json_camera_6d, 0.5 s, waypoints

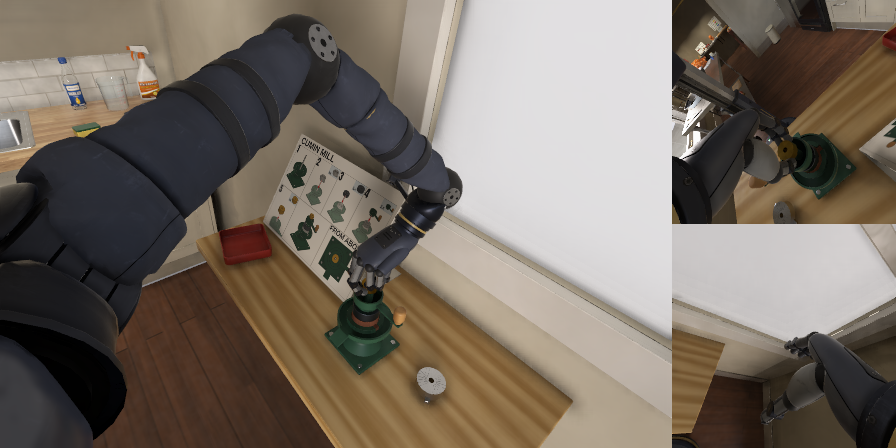R 323 31 176, -5 81 59, 94 -16 30, 96, tips 15 -12 123, 21 106 124, 4 106 125, -13 107 122, -28 104 102. L 65 114 672, -4 81 59, 89 -23 39, 23, tips 15 -27 124, 24 -65 126, 6 -65 125, -10 -40 64, -21 -39 58. Camera 661, 5 -81 -59
{"right": {"position": [0.323, 0.031, 0.176], "rotation": [-0.340, -0.564, 0.752, 0.939, -0.163, 0.302], "gripper": 0.096, "thumb": [0.015, -0.012, 0.123], "index": [0.021, 0.106, 0.124], "middle": [0.004, 0.106, 0.125], "ring": [-0.013, 0.107, 0.122], "little": [-0.028, 0.104, 0.102]}, "left": {"position": [0.065, 0.114, 0.672], "rotation": [-0.448, -0.540, 0.712, 0.893, -0.232, 0.386], "gripper": 0.023, "thumb": [0.015, -0.027, 0.124], "index": [0.024, -0.065, 0.126], "middle": [0.006, -0.065, 0.125], "ring": [-0.010, -0.040, 0.064], "little": [-0.021, -0.039, 0.058]}}

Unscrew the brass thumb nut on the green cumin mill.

{"right": {"position": [0.322, 0.031, 0.176], "rotation": [-0.341, -0.564, 0.752, 0.939, -0.164, 0.302], "gripper": 0.096, "thumb": [0.015, -0.012, 0.123], "index": [0.021, 0.106, 0.124], "middle": [0.004, 0.106, 0.125], "ring": [-0.013, 0.107, 0.122], "little": [-0.028, 0.104, 0.102]}, "left": {"position": [0.065, 0.114, 0.673], "rotation": [-0.727, -0.429, 0.536, 0.685, -0.402, 0.608], "gripper": 0.007, "thumb": [0.017, -0.049, 0.116], "index": [0.022, -0.051, 0.122], "middle": [0.006, -0.054, 0.121], "ring": [-0.010, -0.040, 0.059], "little": [-0.020, -0.039, 0.055]}}
